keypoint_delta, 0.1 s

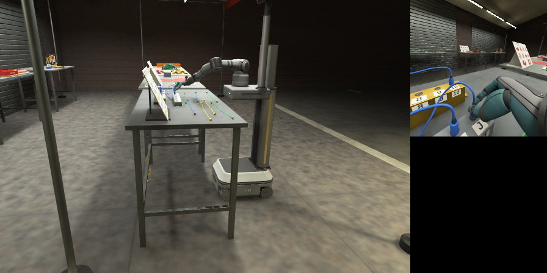R -252 315 2272, -63 70 -33, -60 -15 79, 0, tips 15 31 104, 13 48 105, 5 37 58. Base. Camera 1203, 1 31 95, 100 -2 0

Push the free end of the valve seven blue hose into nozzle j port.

R500504498501501501501501501t498503499i500495499m500500501 B500500500
